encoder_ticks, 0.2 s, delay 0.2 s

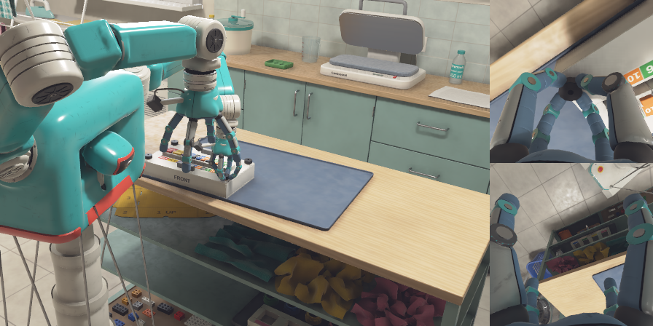R joints 129 58 -95 102 -50 87 154, 392 -150 367, 0 0 -100, 0 100 0, 126, tips 0 -73 123, 72 0 123, 0 72 123, -72 0 123. L joints 77 94 -95 138 -98 64 -123, 297 358 77, 0 0 -100, -100 7 0, 19, tips 0 15 122, 16 0 122, 0 -17 122, -16 0 122. Torso joints 446. Base. Camera 695 -1026 756, -22 89 -40, 97 25 4
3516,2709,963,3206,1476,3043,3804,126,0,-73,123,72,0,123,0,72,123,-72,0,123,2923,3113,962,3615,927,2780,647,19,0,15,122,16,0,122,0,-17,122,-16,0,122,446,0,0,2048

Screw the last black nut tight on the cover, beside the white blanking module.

3516,2709,963,3207,1476,3042,3804,126,0,-73,123,72,0,123,0,72,123,-72,0,123,2943,3111,942,3614,931,2778,161,21,0,17,122,18,0,122,0,-19,122,-18,0,122,447,0,0,2048
